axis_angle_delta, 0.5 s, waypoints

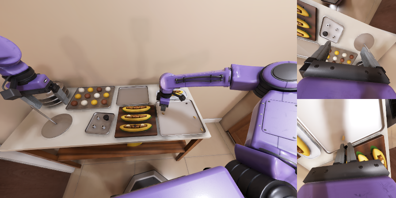R 472 -190 87, 0 -1 -100, -90 44 -1, 10. L 480 320 265, 0 0 -100, 0 100 0, 94. Base. Camera 127 -17 591, 65 -15 -74, -22 -98 0

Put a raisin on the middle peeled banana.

right position: -0.2 16.2 0.0; rotation: 0.03 0.00 1.00 14.7; gripper: 0.9
left position: 0.0 0.0 0.0
base: 0.0 0.0 0.0
